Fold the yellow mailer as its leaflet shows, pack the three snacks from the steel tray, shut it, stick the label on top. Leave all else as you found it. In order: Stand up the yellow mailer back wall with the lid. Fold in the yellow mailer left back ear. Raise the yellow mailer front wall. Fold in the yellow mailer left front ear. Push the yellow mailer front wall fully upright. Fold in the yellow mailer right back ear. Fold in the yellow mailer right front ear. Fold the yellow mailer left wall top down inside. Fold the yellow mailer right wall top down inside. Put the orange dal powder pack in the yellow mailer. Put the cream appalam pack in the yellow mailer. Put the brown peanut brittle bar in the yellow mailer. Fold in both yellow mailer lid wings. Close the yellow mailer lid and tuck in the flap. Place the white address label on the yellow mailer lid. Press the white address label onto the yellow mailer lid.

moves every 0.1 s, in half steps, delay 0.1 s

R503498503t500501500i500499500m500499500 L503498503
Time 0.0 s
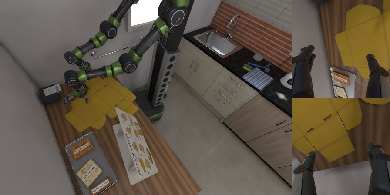C555 R398724449500600500410500457126t500425646i512574647m488574647e443641497 L398712376457588480579548538126t500575645i512426647m488426647e486649419

R493494499495494506500t500509500i500491500m500491500 L500496516490518505500
R491494498495492509500t500505502i500497501m500497501 L497496534475544513500
Rt500513504i500491503m500491503 L496496541470552516500
Rt500503499i500497499m500497499 L498494530
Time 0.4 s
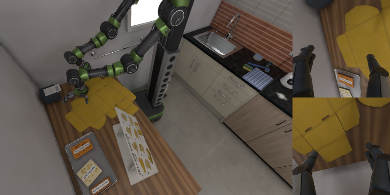C555 R397724449497600498411497454120t500431647i512569647m488569647e444642498 L397712379451585480582553523126t500575645i512426647m488426647e488651421

R503496503t500500498i500498499m500498499
Rt500497497i500501498m500501498 L500498503
Rt500499499i500501499m500501499
Rt500512503i500491502m500491502
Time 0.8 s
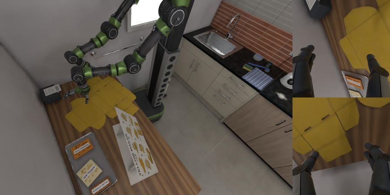C555 R397724449496600498411496454115t500433646i512566647m488566647e445642498 L397711382445581480581557510126t500575645i512426647m488426647e493656425

Rt500503500i500497500m500497500
Rt500508501i500494501m500494501
Rt500496498i500502499m500502499 L505494504
hold
